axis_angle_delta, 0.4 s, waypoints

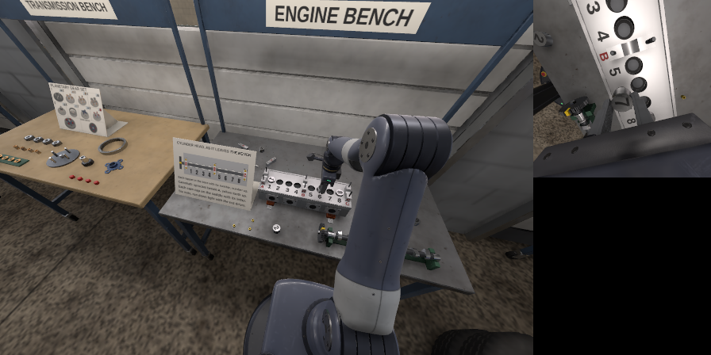R 548 53 166, -1 0 -100, 100 -1 -1, 34. Base. Head 14 48. Camera 18 173 777, 64 16 -75, 25 -97 0

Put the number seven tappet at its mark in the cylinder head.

position: 3.7 -4.7 -2.3; rotation: -0.82 -0.54 -0.17 0.3; gripper: 0.1
base: 0.0 0.0 0.0
